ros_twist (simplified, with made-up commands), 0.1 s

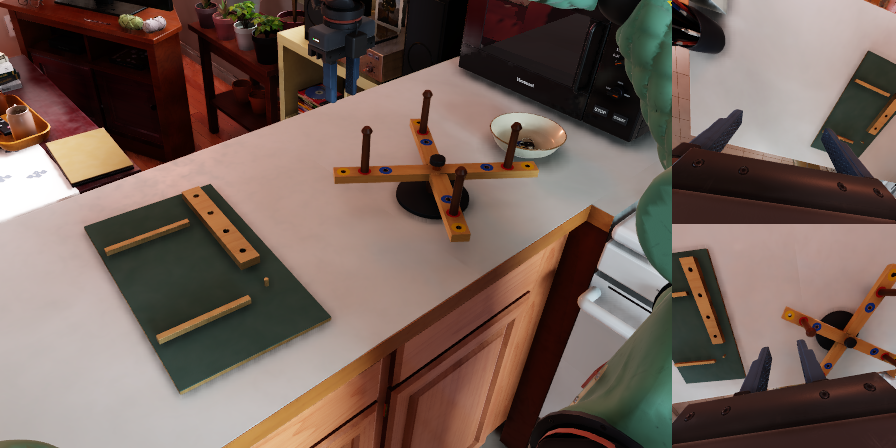R 752 -146 1167, -1 0 -100, -3 -100 0, 36. L 826 525 1243, 0 0 -100, 0 -100 0, 110. Camera 44 547 1655, 56 -55 -62, -69 -73 2

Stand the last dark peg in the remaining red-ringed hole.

right_twist: {linear: {x: 0.041, y: 0.100, z: 0.026}, angular: {x: 0.00, y: 0.00, z: 0.00}}
right_gripper: {position: 0.036}
left_twist: {linear: {x: 0.002, y: -0.001, z: -0.001}, angular: {x: 0.00, y: 0.00, z: 0.00}}
left_gripper: {position: 0.110}
